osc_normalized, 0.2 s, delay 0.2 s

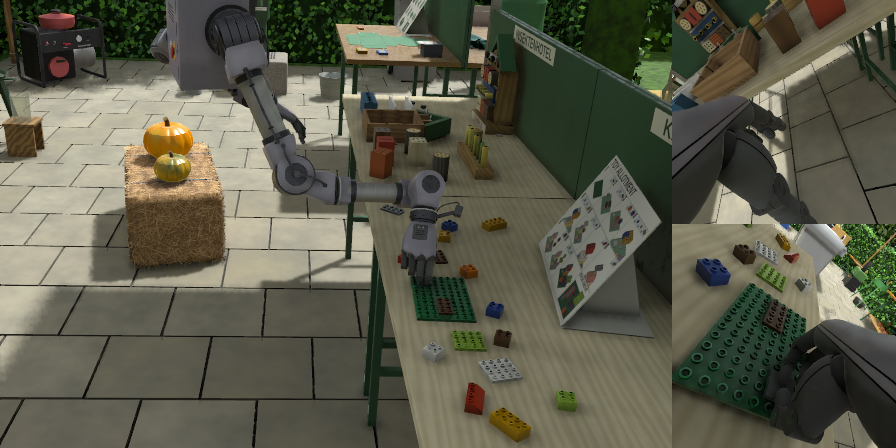R 403 -578 10, 0 -2 -100, -45 -89 2, 0, tips 16 34 107, 22 54 109, 5 43 74, -11 40 66, -27 38 60. L 344 483 25, 0 0 -100, -100 0 0, 96, tips 15 12 123, 26 -105 124, 5 -106 125, -16 -106 122, -40 -102 103. Base. Camera -286 -1948 819, 30 87 -40, 95 -31 4

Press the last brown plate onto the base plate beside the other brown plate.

[-0.003, 0.006, -0.016, 0.000, 0.000, 0.000, 1.00, -0.007, -0.016, 0.012, 0.000, 0.013, 0.010, 0.000, 0.000, 0.000, 0.000, 0.000, -0.008, 0.000, 0.000, -0.008, 0.000, 0.000, 0.000, 0.000, 0.000, 0.000, -1.00, 0.000, 0.000, 0.000, 0.000, 0.000, 0.000, 0.000, 0.000, 0.000, 0.000, 0.000, 0.000, 0.000, 0.000, 0.000, 0.000, 0.000, 0.000]
